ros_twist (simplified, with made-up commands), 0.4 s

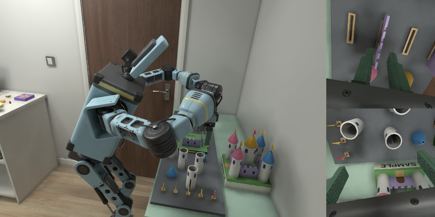R 479 -290 1112, -1 1 -100, 1 100 1, 110. L 556 198 990, 0 0 -100, -98 18 0, 22. Base. Camera 258 -1063 1570, 4 92 -40, 100 -2 5

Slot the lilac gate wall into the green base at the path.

right_twist: {linear: {x: 0.000, y: 0.000, z: 0.000}, angular: {x: 0.00, y: 0.00, z: 0.00}}
right_gripper: {position: 0.110}
left_twist: {linear: {x: 0.000, y: 0.001, z: -0.017}, angular: {x: 0.00, y: 0.00, z: 0.00}}
left_gripper: {position: 0.022}
cmd_vel: {linear: {x: 0.000, y: 0.000}, angular: {z: 0.000}}
